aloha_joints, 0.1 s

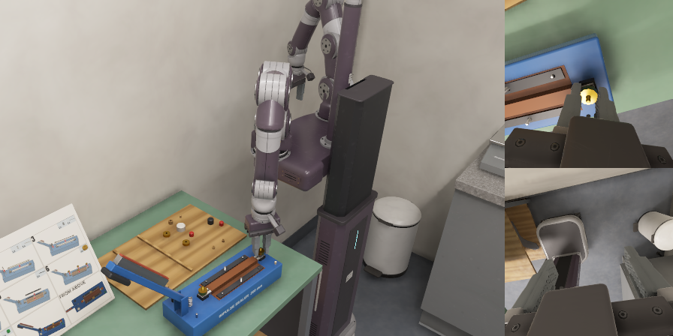R joints 20 9 8 136 0 27 -20, 303 -279 253, 0 0 -100, 0 -100 0, 94. L joints 124 12 57 106 -2 5 -153, -79 397 94, 0 0 -100, -51 -86 0, 22. Torso joints 780. Base. Camera -810 1409 1127, 52 -68 -51, -77 -63 5
[2.156, 0.202, 0.996, 1.857, -0.032, 0.087, -2.664, 0.24, 0.357, 0.165, 0.135, 2.371, 0.001, 0.472, -0.357, 1.00, 0.780, 0.000, 0.000, 0.000]

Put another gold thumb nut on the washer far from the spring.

[2.159, 0.185, 1.019, 1.841, -0.029, 0.096, -2.858, 0.19, 0.357, 0.169, 0.129, 2.375, 0.001, 0.469, -0.358, 1.00, 0.780, 0.000, 0.000, 0.000]
